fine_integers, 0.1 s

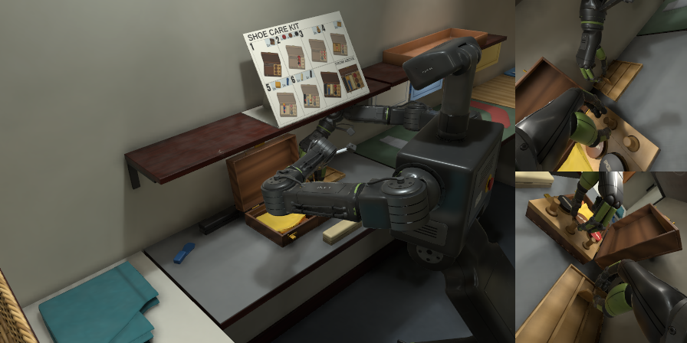R 582 -273 65, 18 2 -98, 21 98 5, 15, tips 15 35 122, 24 65 125, 6 65 124, -10 40 63, -21 39 57. L 475 -141 86, 2 -7 -100, -79 60 -6, 26, tips 15 -27 125, 24 -67 125, 6 -68 125, -10 -40 66, -21 -39 60. Base. Camera -245 1056 913, 56 -68 -48, -79 -60 -6
58241,-27269,6513,3245,29462,533,1503,1540,3460,12247,2351,6475,12485,592,6452,12412,-980,4023,6349,-2111,3898,5730,47509,-14117,8645,13875,-28012,1145,2598,1493,-2661,12473,2387,-6747,12532,609,-6771,12474,-998,-4018,6565,-2112,-3924,5987,0,0,0

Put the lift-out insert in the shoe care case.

58241,-27283,6506,3244,29461,530,2433,1529,2693,12468,2351,6583,12563,594,6682,12570,-981,4000,6632,-2118,3894,5999,47760,-13259,9478,14234,-27965,1112,2581,1498,-2664,12477,2389,-6740,12533,610,-6764,12477,-1001,-4019,6545,-2157,-3921,5925,0,-1,0
